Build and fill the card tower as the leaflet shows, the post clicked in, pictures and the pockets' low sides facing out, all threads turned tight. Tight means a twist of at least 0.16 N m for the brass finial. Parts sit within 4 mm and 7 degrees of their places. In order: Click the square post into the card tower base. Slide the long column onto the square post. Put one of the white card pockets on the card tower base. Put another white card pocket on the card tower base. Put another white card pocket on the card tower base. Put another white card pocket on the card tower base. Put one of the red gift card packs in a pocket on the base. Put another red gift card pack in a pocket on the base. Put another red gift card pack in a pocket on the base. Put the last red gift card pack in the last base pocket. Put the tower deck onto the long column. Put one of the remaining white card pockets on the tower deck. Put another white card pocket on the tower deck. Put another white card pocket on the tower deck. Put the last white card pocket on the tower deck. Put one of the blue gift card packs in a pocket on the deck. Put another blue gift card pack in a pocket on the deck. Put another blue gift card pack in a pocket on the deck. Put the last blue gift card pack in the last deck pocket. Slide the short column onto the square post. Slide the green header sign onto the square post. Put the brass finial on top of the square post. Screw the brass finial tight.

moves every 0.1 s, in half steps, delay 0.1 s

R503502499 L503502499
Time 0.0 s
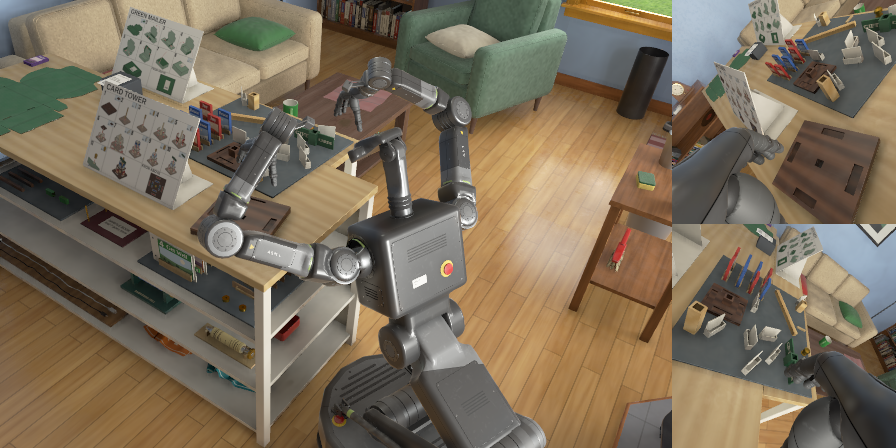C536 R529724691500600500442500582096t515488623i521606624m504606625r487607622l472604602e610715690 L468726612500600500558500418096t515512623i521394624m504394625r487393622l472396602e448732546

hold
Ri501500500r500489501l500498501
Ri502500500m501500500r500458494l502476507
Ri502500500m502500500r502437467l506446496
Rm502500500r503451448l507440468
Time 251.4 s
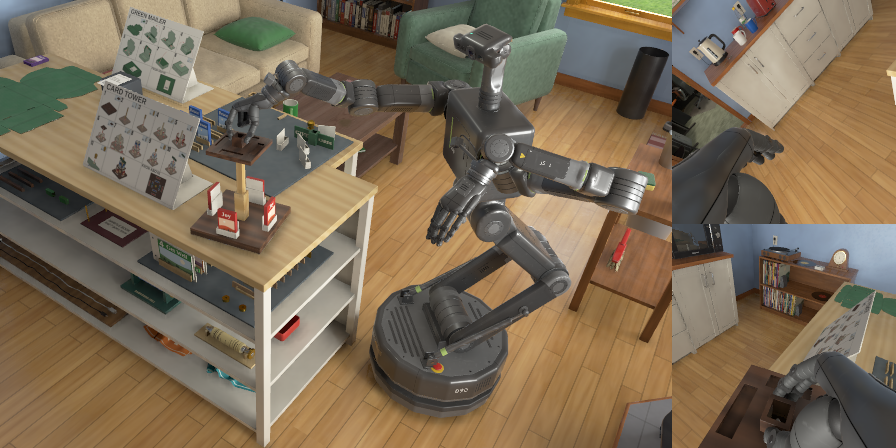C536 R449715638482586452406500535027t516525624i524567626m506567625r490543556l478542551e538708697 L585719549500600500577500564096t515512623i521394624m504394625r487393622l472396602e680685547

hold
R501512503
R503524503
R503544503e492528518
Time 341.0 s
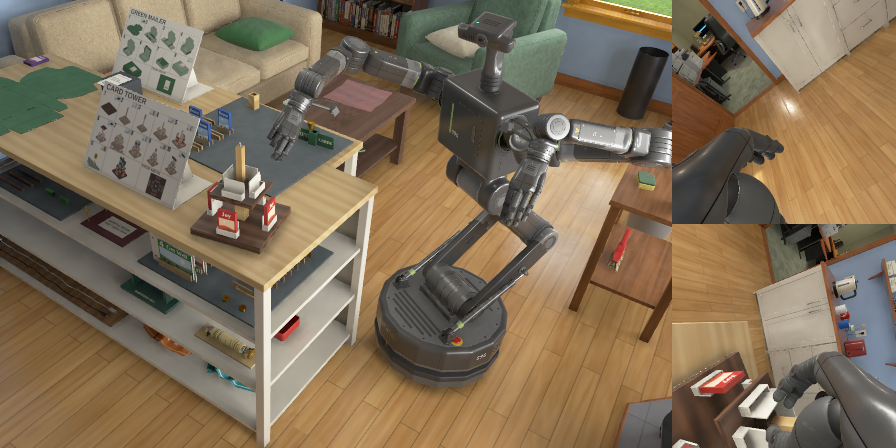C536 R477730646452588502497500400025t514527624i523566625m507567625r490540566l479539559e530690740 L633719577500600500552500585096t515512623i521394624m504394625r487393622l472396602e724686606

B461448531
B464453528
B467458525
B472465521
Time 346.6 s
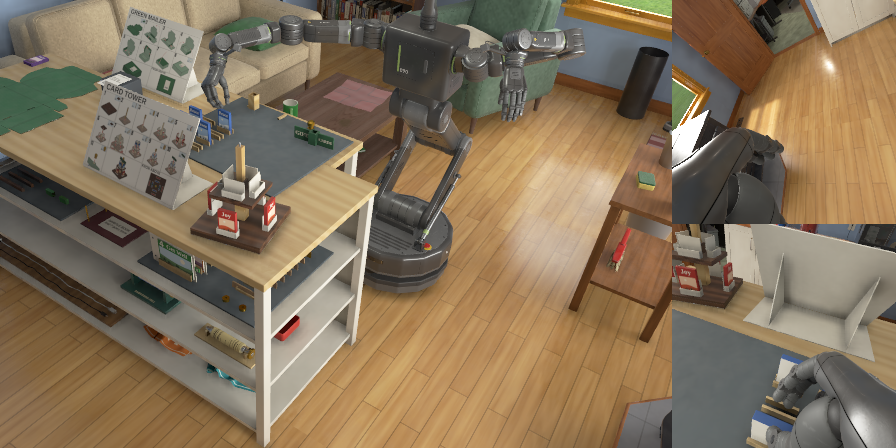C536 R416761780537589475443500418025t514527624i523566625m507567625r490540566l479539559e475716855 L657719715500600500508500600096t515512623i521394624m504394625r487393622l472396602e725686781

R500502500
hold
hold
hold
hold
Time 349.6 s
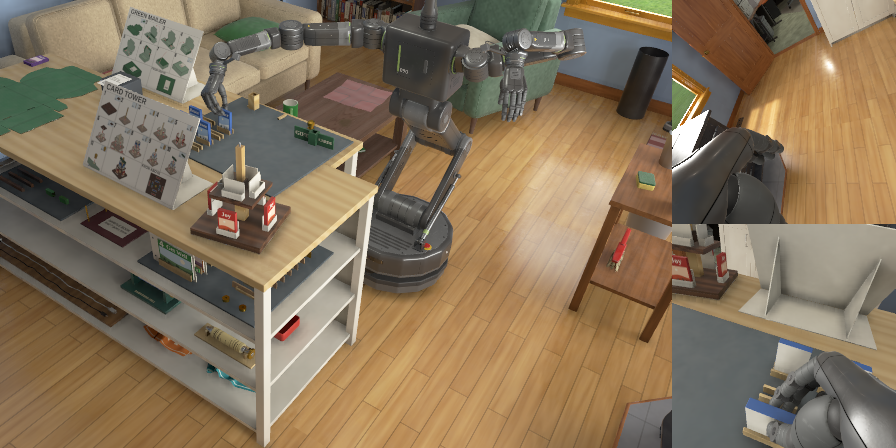C536 R416769780537589473442500419009t515532625i524555626m507556626r490540565l479539559e476720854 L657719715500600500508500600096t515512623i521394624m504394625r487393622l472396602e725686781

Rt501512496i498494497r500500497l501501497
Rr500500497
Rl500500498
Rr500501497l500500498
hold
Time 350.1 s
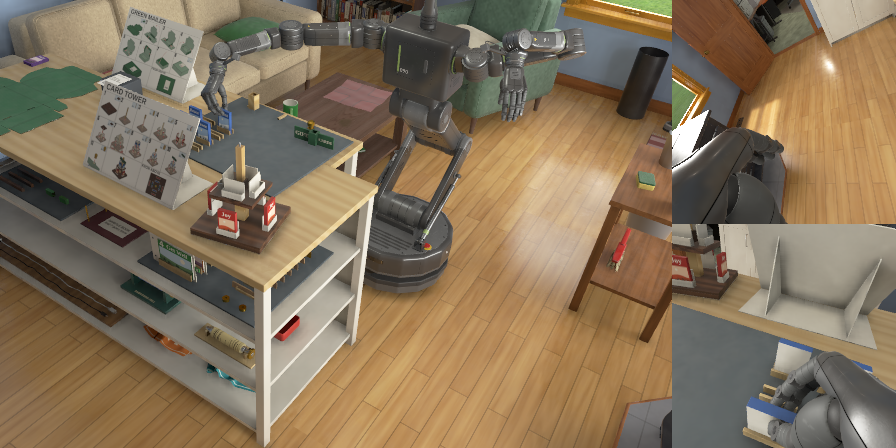C536 R416769780537589473442500419008t515533624i523556625m506556625r490541560l479540554e476720854 L657719715500600500508500600096t515512623i521394624m504394625r487393622l472396602e725686781

Rr500501497l500501498
hold
R500500500
R500486500r500501499l500501499
R504466502
R516442503e498462534
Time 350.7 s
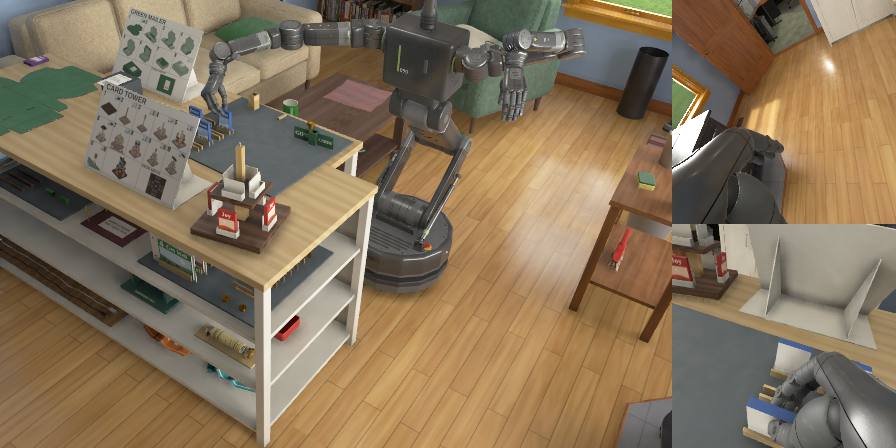C536 R416768780537589473442500419008t515533624i523556625m506556625r490542557l478541552e476720854 L657719715500600500508500600096t515512623i521394624m504394625r487393622l472396602e725686781

R532430508
R559434516501500498500
R584452523
R597472525
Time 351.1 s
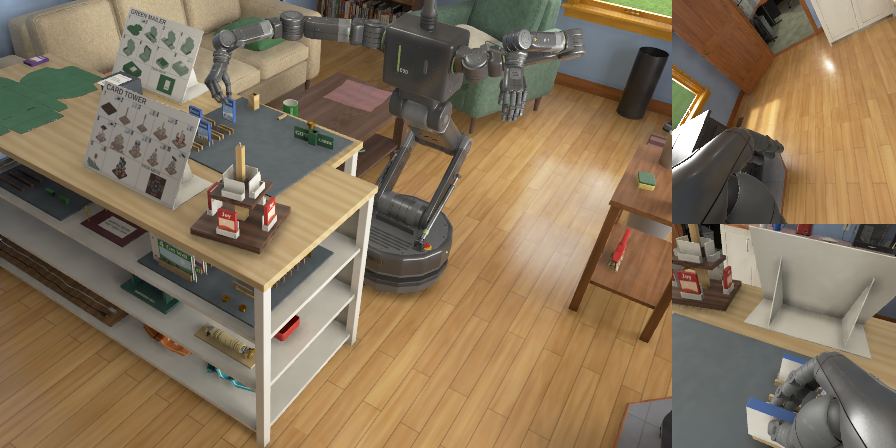C536 R422756782537589474442500419007t515533624i523556625m506556625r490542557l478541551e476713864 L657719715500600500508500600096t515512623i521394624m504394625r487393622l472396602e725686781

R593486523
R574494516
R551498513
R528500506
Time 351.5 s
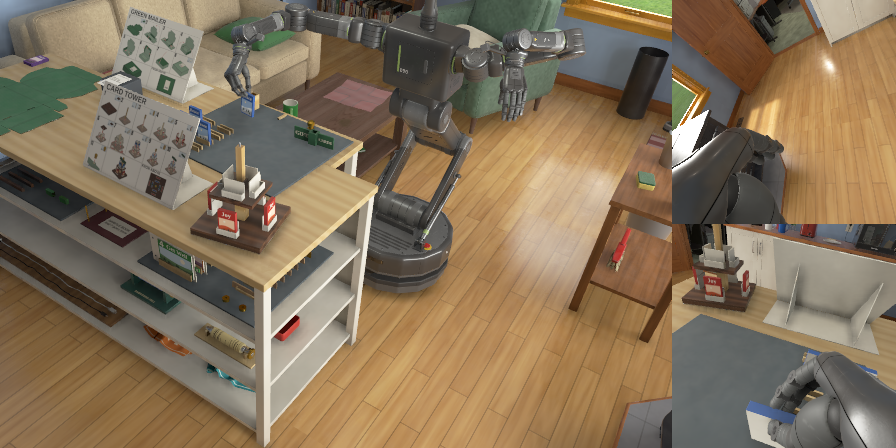C536 R437752786537589474441500419007t515533624i523555625m506556625r490542556l478541551e480712882 L657719715500600500508500600096t515512623i521394624m504394625r487393622l472396602e725686781

hold
hold
hold
hold
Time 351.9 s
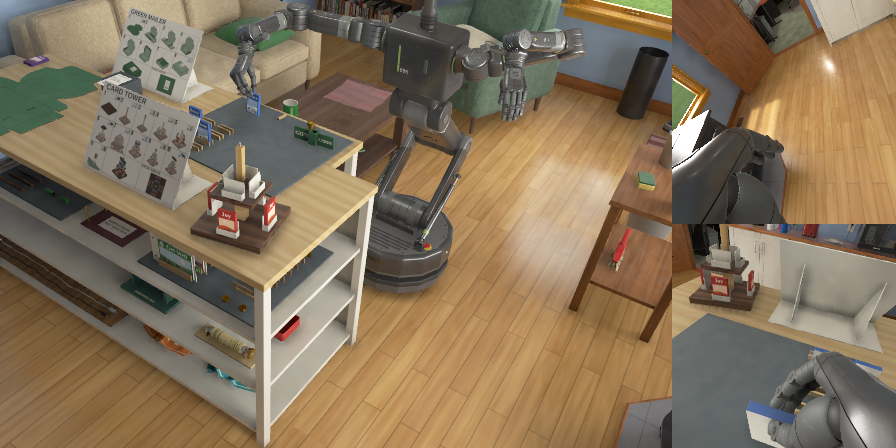C536 R442751788537589474442500419007t515533624i523555625m506556625r490542556l478541551e481712885 L657719715500600500508500600096t515512623i521394624m504394625r487393622l472396602e725686781

hold
B503506503
B508518509
B515533515
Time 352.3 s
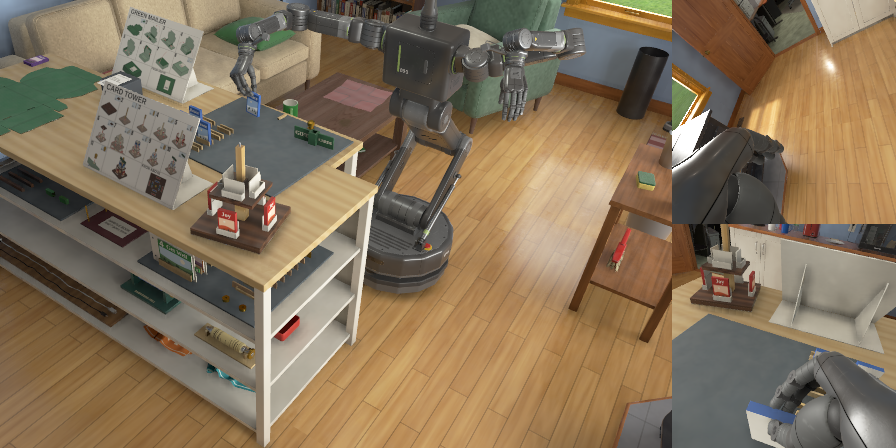C536 R443752786537589474442500418007t515533624i523555625m506556625r490542556l478541551e481712884 L658718715500600500507500600096t515512623i521394624m504394625r487393622l472396602e725686781

B520546520
B523554523
B524556525
B523552524
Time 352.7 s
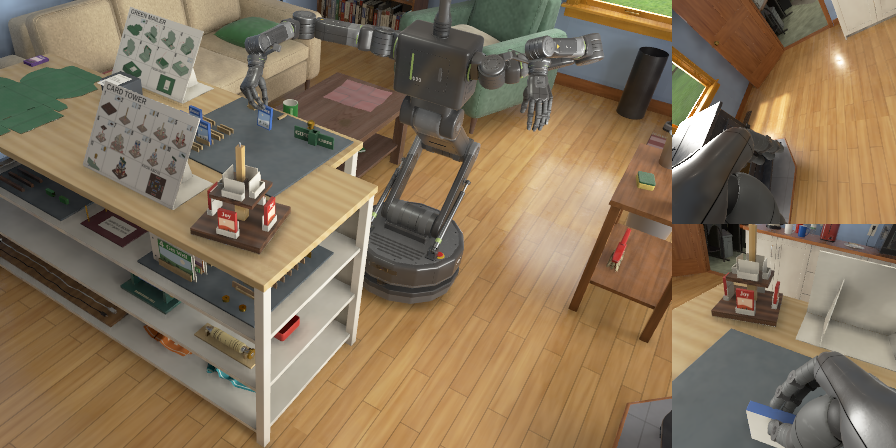C536 R458751758539589476447500415007t515533624i523555625m506556625r490542556l478541551e488712862 L677719699500600500501500600096t515512623i521394624m504394625r487393622l472396602e738686772

B520545520
B514533515
Rt500512496r499501499 B508520509
B505508504
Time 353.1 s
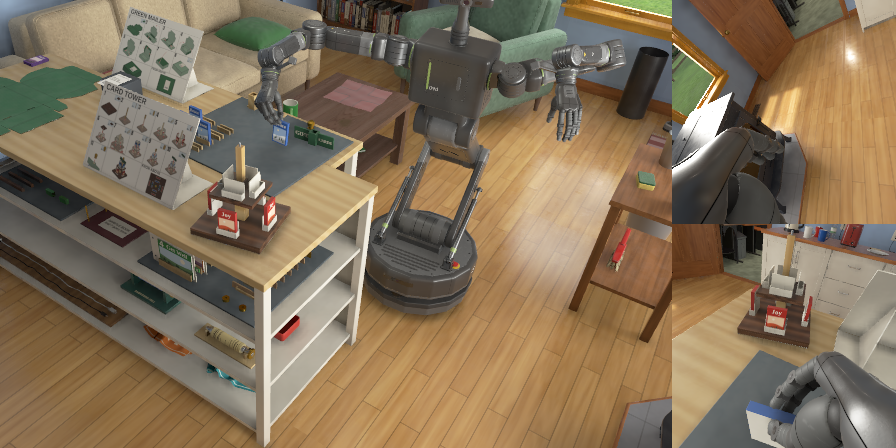C536 R472751733540589479452501412007t515533624i523555625m506556625r490542556l478541551e498712837 L694719686500600501496499600096t515512623i521394624m504394625r487393622l472396602e752686762

R495504506 B509505501
B519510503
R501504494500500500500 B531517506
B542524508
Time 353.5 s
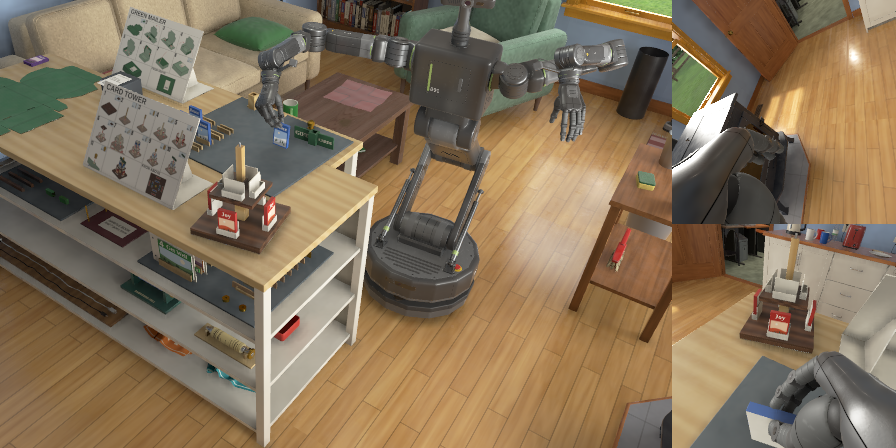C536 R472751728540589478452500412007t514533624i523555625m506556625r489543556l478541551e499712830 L695718683500600499495501600096t515512623i521394624m504394625r487393622l472396602e754686758

B550529509
B555532510
B557533510
B558533510
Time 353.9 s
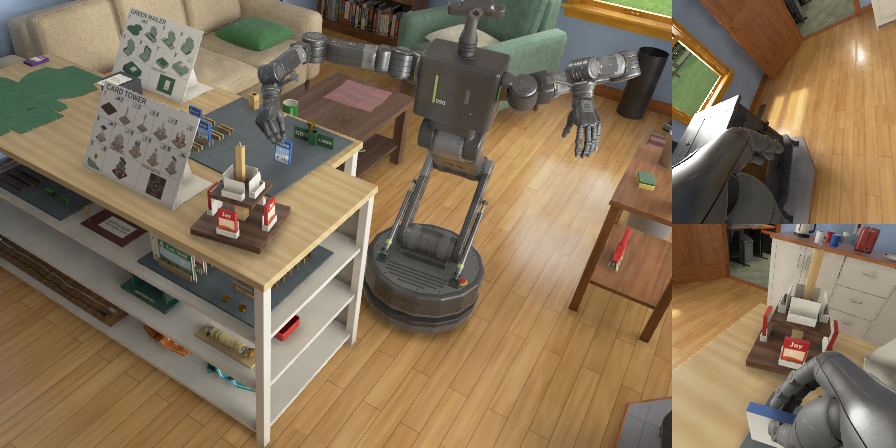C536 R476752698541589480455500411007t514533624i523555625m506556625r489543556l478541551e499712804 L699719659500600500492500600096t515512623i521394624m504394625r487393622l472396602e756686738

B557532510
B553530510
B546527509
B538522507
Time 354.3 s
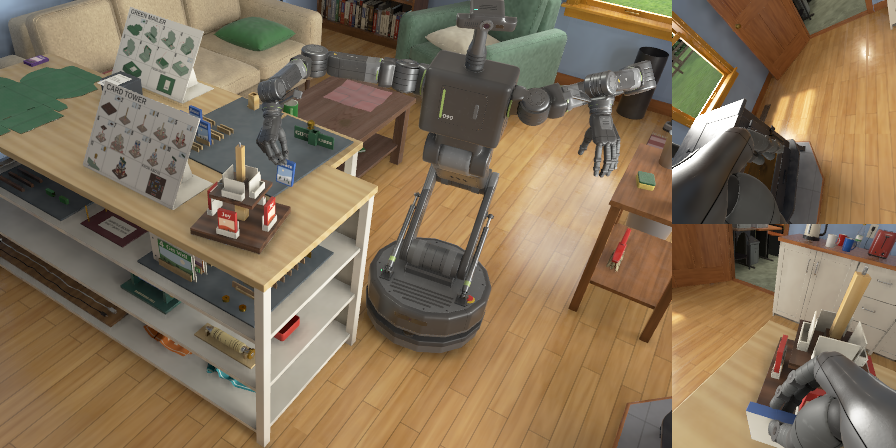C536 R480752667541589481457500410007t514533624i523555625m506556625r489543556l478541551e500712774 L704719634500600500490500599096t515512623i521394624m504394625r487393622l472396602e758686715

B528516505
B517509503
hold
hold
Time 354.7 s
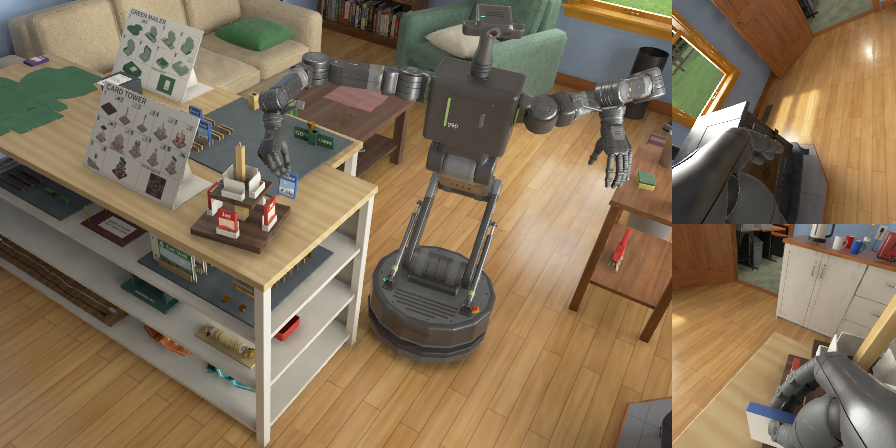C536 R482752653541589482459501409007t514533624i523555625m506556625r489543556l478541551e500712757 L707719623500600501488499599096t515512623i521394624m504394625r487393622l472396602e760686702

hold
R500502500
hold
hold
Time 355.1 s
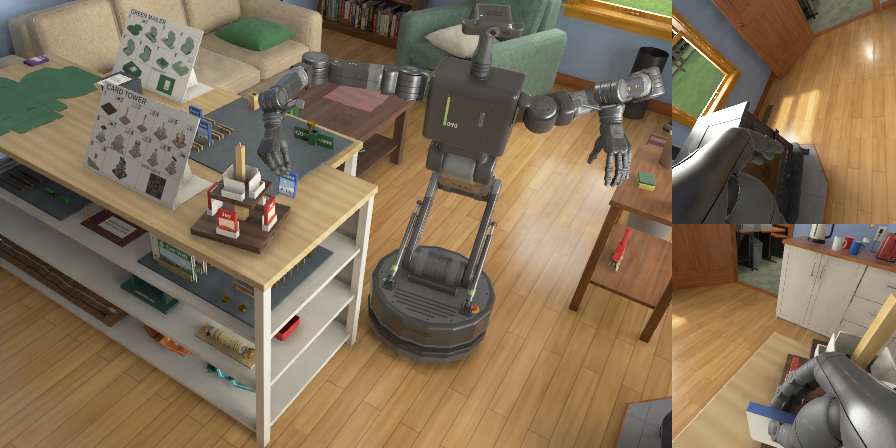C536 R482751654541589481458500409007t514533624i523555625m506556625r489543556l478541551e500712757 L707719624500600500488500599096t515512623i521394624m504394625r487393622l472396602e760686703

hold
R493496506500506500500
R484488515501514498500
R471476524501522498500
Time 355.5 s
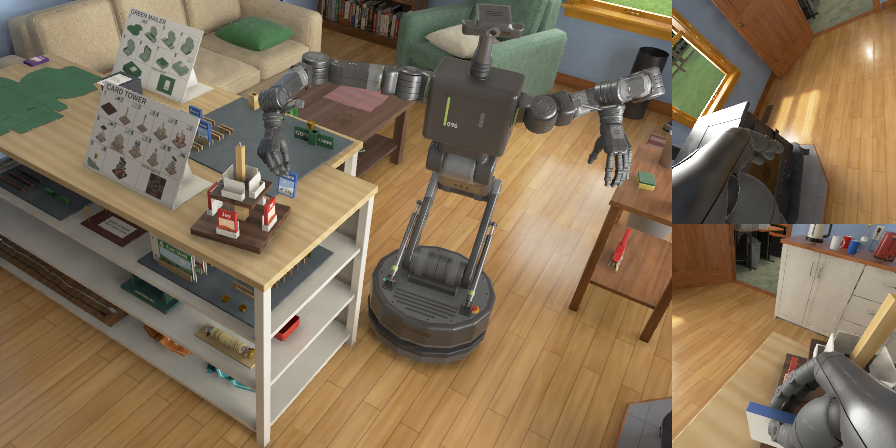C536 R481751654541589480456500410007t514533624i523555625m506556625r489543556l478541551e500712757 L707719624500600500488500599096t515512623i521394624m504394625r487393622l472396602e760686703

R464468530501530498500
R457462535500536496500
R455458536500538496500
R452456533500540496500
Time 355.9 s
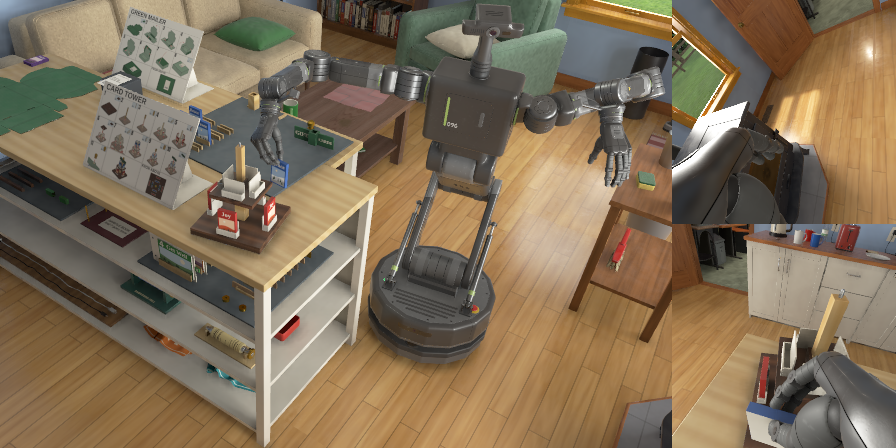C536 R473744660538588472438502421007t514533624i523555625m506556625r489543556l478541551e502712763 L707719624500600500488500599096t515512623i521394624m504394625r487393622l472396602e760686702

R452456528502540496500
R453458525500540496500
R455456521500540496500
R455458517500542496500
